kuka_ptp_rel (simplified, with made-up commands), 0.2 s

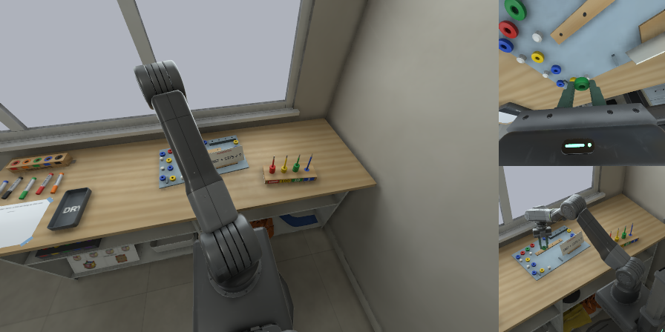R joints -18 63 52 16 84 37, 621 177 121, -38 16 -91, -40 -92 0, 28. Torso joints 485. Base. Head -11 49. Camera -91 -14 764, 64 -13 -75, -20 -98 0

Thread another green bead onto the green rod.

PTP_REL {A1 3.08, A2 -3.48, A3 4.58, A4 -1.37, A5 0.00, A6 -4.09}
GRIP(0.1)
